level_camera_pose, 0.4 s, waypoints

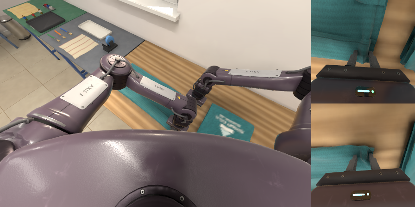R 241 648 307, 0 100 1, 80 1 -60, 36. L 115 648 141, 0 100 0, 80 0 -60, 34. Base. Camera 664, 0 90 44, 100 0 0
R560662327500600501580501440036 L529662285500600500580500440034 B500500500

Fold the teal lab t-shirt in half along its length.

R561663326500600500580500440036 L529663285500600500580500440036
